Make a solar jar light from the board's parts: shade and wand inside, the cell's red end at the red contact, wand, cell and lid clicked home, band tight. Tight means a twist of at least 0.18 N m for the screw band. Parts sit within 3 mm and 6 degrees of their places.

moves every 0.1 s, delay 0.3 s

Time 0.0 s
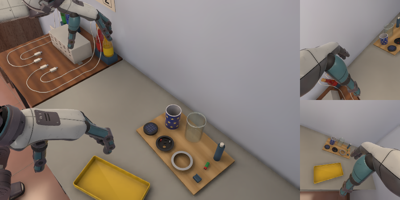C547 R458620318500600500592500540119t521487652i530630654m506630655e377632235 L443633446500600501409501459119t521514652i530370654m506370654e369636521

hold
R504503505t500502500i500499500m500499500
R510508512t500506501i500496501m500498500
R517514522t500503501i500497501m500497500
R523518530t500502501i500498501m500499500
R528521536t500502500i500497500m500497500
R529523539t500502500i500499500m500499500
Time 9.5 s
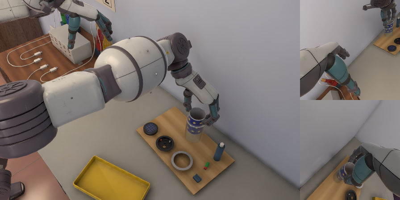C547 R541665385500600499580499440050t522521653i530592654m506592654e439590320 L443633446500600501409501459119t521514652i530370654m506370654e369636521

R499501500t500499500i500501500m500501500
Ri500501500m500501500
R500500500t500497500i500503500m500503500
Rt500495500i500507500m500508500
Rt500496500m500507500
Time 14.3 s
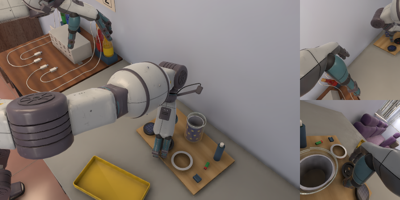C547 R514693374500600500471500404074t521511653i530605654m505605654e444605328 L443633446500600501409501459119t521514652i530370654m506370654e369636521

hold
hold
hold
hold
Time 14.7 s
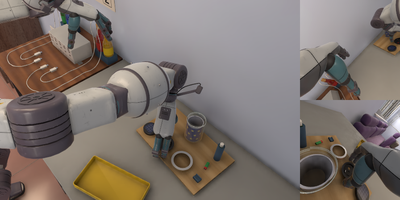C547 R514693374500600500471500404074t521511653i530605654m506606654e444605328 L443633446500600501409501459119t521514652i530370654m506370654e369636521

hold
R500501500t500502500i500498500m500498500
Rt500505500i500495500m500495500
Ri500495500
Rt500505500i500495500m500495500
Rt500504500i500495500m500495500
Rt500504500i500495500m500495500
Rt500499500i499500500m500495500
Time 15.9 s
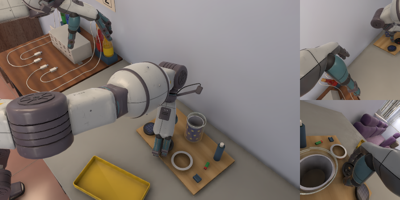C547 R514693374500600500471500404063t522516653i530598655m505599655e444605328 L443633446501600501409501459119t521514652i530370654m506370654e369636521

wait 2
R500492500501493500500
R501481500501486500500
R500465500500478500500
R500455500500471500500
R506450502500467499500
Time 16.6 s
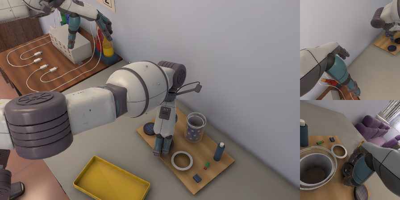C547 R514691374500600500477500403062t522516653i530598655m505598655e443604327 L443633446500600500409501459119t521514652i530370654m506370654e369636521

R515453506501466500500
R529465511501465500500e494485491
R540478516500465499500e498494499
R546493519500466499500e502503505
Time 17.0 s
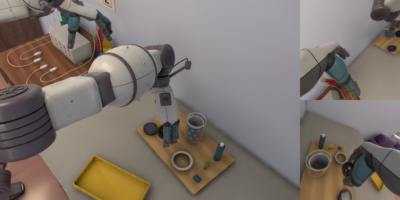C547 R516672375500600500520500402062t522516653i530598655m505598655e439591318 L443633446501600500409501459119t521514652i530370654m506370654e369636521

R545500519501468499500
R536504514501475499500
R525503509502483498500
R512503505502491498500
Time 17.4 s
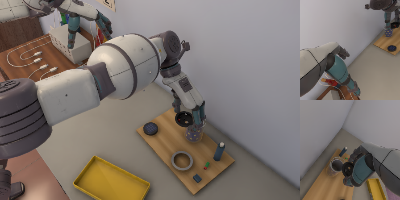C547 R532664381499600499565500424062t522516653i530598655m505598655e438587318 L443633446501600501409501459119t521514652i530370654m506370654e369636521

R504502502
hold
hold
hold
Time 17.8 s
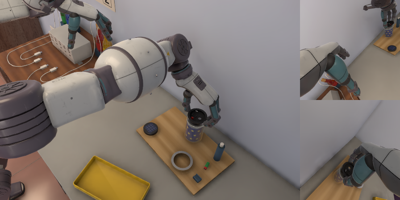C547 R541665385499600500581501441062t522516653i530598655m505598655e439590320 L443633446500600501409501459119t521514652i530370654m506370654e369636521

hold
R500501500
R500503500499500500500
R500504500
R500505500
R500505500
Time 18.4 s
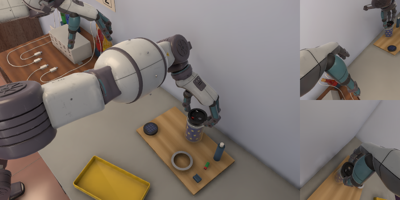C547 R541665385500600501580500440062t522516653i530598655m505598655e439590319 L443633446500600501409501459119t521514652i530370654m506370654e369636521

R499505500
R500505500
R500505500
R500504500
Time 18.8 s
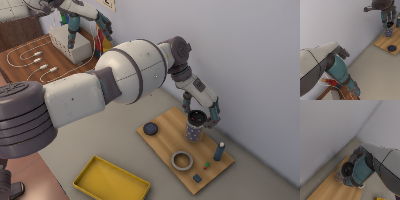C547 R541667385500600500580500440062t522516653i530598655m505598655e440591320 L443633446500600501409501459119t521514652i530370654m506370654e369636521

hold
hold
Rt500502500
Rt500501500i500499500
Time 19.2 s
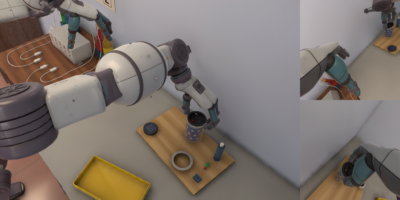C547 R541669385500600500580500440062t521516653i530598655m505598655e440591320 L443633446500600501409501459119t521514652i530370654m506370654e369636521

R500501500t500499500i500501500m500501500
hold
Rt500499500i500502500m500502500
Rt500498500
Rt500496500i500503500m500504500
Ri500503500
Rt500498500i500504500m500503500
hold
R500499500i500501500
